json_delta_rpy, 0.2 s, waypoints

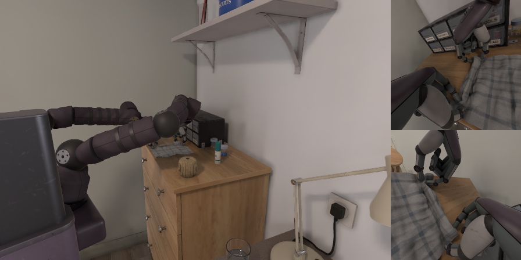R 179 -759 16, 3 -15 -99, 98 17 0, 14, tips 15 20 139, 15 64 140, 7 35 80, -9 32 70, -22 32 63. L 226 -610 12, -16 -9 -98, -47 88 -1, 0, tips 16 -33 137, 16 -53 136, 7 -35 75, -9 -33 65, -22 -32 59. Camera -785 -61 410, 74 -62 -26, -64 -77 0

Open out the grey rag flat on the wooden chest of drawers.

{"right": {"position": {"x": 1.0, "y": -1.0, "z": 0.6}, "rotation": {"roll": -0.1, "pitch": -0.1, "yaw": -0.1}, "thumb": {"thumb_x": 0.5, "thumb_y": -0.3, "thumb_z": -0.1}, "index": {"index_x": 0.0, "index_y": 0.3, "index_z": -0.1}, "middle": {"middle_x": 0.0, "middle_y": 0.1, "middle_z": -0.9}, "ring": {"ring_x": 0.0, "ring_y": 0.0, "ring_z": 0.1}, "little": {"little_x": 0.2, "little_y": -0.3, "little_z": -0.7}}, "left": {"position": {"x": 2.1, "y": -0.2, "z": 1.4}, "rotation": {"roll": -0.2, "pitch": 0.0, "yaw": 0.0}, "thumb": {"thumb_x": -0.5, "thumb_y": 2.2, "thumb_z": 1.6}, "index": {"index_x": 0.1, "index_y": -0.9, "index_z": 1.4}, "middle": {"middle_x": 0.0, "middle_y": 0.0, "middle_z": -4.0}, "ring": {"ring_x": 0.0, "ring_y": -0.7, "ring_z": -3.0}, "little": {"little_x": 0.0, "little_y": -1.0, "little_z": -2.2}}}
